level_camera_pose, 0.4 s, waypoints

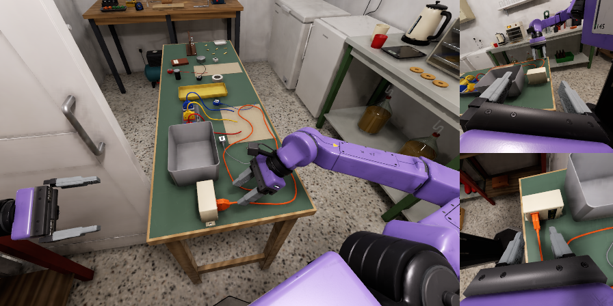R 31 492 296, -66 74 -13, -19 0 98, 52. L -299 401 212, 94 17 29, 20 40 -90, 94. Base. Camera 592, 0 74 67, 100 0 0
R508623324434574487481500598052 L425600303594517529520540410094 B500500500

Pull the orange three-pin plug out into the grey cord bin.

R497635322451586491481500598044
